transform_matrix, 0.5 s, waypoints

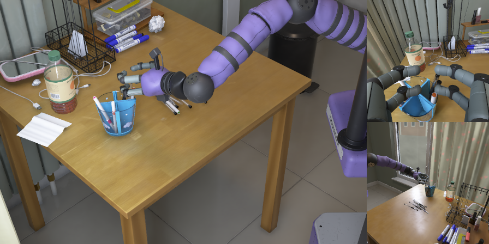R 40 770 174, 58 76 -29, 77 -63 -11, 20, tips 18 -18 130, 18 18 130, -18 19 131, -18 -19 131. Camera -1167 592 1049, 76 2 -65, 1 -100 -2
matrix: 0.266 0.768 0.582 0.040 0.153 -0.630 0.761 0.770 0.952 -0.113 -0.285 0.174; gripper: 0.020; thumb: 0.018 -0.018 0.130; index: 0.018 0.018 0.130; middle: -0.018 0.019 0.131; ring: -0.018 -0.019 0.131

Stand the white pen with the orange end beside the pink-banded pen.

matrix: 0.299 0.690 0.659 0.050 0.075 -0.706 0.704 0.761 0.951 -0.161 -0.262 0.174; ring: -0.018 -0.018 0.131
